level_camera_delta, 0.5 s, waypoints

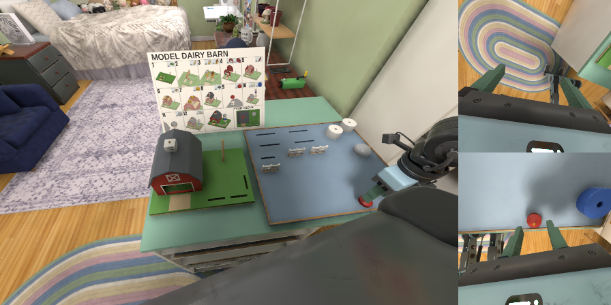R 399 416 200, 0 100 0, 95 0 30, 46. L -464 273 66, 0 100 0, 95 0 31, 110. Base. Head -18 50. Camera 478, 0 77 64, 100 0 0

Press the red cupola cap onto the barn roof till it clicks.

R499537500 L500500500 B500500500
